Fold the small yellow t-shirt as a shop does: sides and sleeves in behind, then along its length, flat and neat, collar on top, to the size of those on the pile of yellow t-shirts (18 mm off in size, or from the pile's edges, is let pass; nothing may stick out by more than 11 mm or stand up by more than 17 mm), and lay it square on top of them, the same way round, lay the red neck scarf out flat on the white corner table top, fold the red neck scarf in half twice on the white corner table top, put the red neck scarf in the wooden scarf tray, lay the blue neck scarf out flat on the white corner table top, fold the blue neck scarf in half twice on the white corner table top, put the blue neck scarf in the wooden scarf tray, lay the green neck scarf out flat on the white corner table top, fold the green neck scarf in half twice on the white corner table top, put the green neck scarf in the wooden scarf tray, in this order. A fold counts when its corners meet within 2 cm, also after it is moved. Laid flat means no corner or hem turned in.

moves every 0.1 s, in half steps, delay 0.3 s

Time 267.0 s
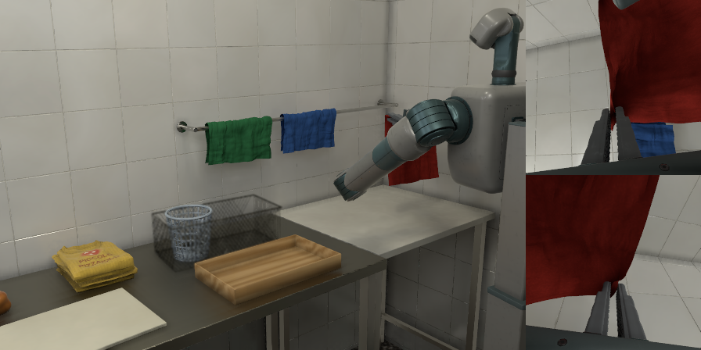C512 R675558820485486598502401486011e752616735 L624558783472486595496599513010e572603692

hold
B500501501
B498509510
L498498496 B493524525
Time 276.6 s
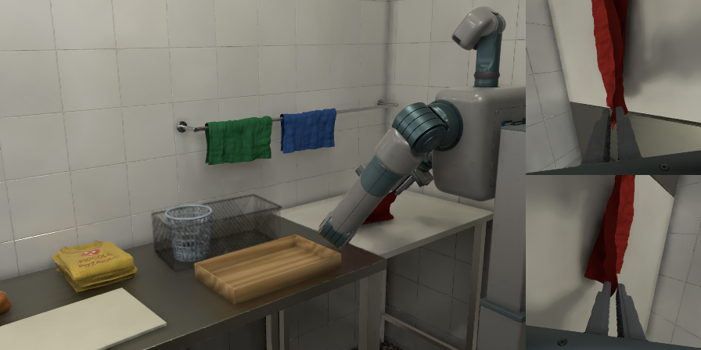C512 R629634766460574554456433559010e734615725 L578634728460574554544567440010e553625639

R541562440489500491500 L541560442489500491500
R539558443489500491500 L540558445489500491500
R538554445489500491500 L538554447489500493500
R534550449489500491500 L534550449489500493500
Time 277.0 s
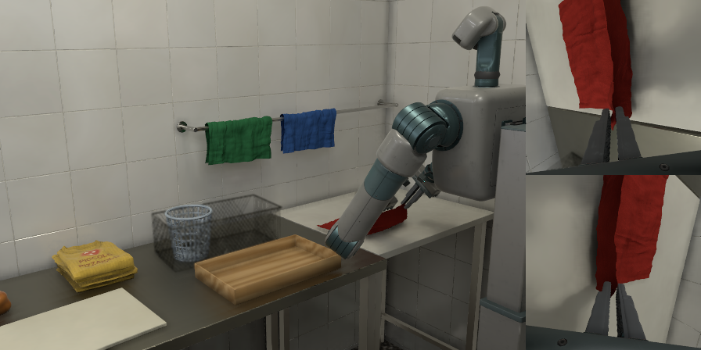C512 R637646756464579549453439564010e741617718 L585646718464580549547561436010e558631631

R532544455491500493500 L532546453491500493500
R529540459492500495500 L529542457491500493500
R525534464494500495500 L525536462494500495500
R521530466494500495500 L521530468494500497500
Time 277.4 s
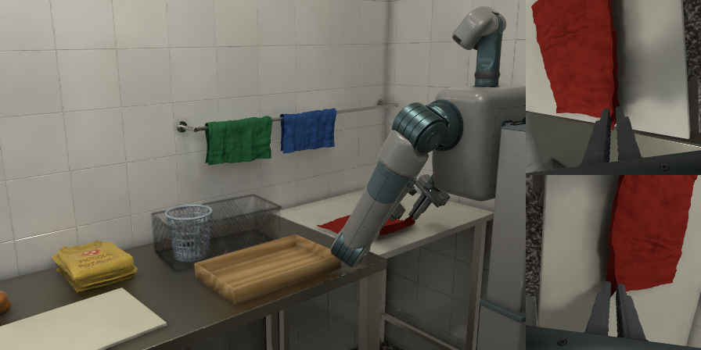C512 R642654748467583545450445567010e746618713 L591654711467583545549556433010e561635625

R514518477 L514520477
L507510487498500498500
R501502494
hold
